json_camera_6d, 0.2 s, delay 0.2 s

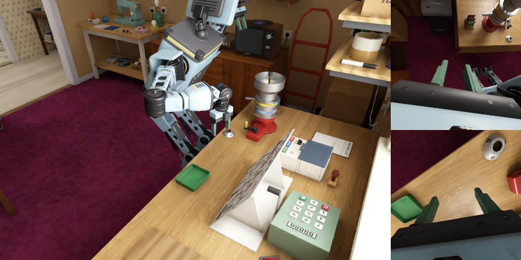R 125 -2 1369, 2 81 58, 78 -37 50, 80. L 301 -656 1769, 35 92 19, -76 39 -52, 36. Base. Camera 1687, -3 -81 -58
{"right": {"position": [0.125, -0.002, 1.369], "rotation": [-0.622, -0.444, 0.645, 0.783, -0.373, 0.498], "gripper": 0.080}, "left": {"position": [0.301, -0.656, 1.769], "rotation": [0.556, -0.037, -0.831, -0.755, 0.395, -0.523], "gripper": 0.036}, "base": [0.000, 0.000, 0.000]}

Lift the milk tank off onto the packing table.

{"right": {"position": [0.125, -0.002, 1.369], "rotation": [-0.622, -0.443, 0.646, 0.783, -0.373, 0.498], "gripper": 0.080}, "left": {"position": [0.280, -0.665, 1.760], "rotation": [0.246, 0.035, -0.969, -0.867, 0.454, -0.204], "gripper": 0.036}, "base": [0.000, 0.000, 0.000]}
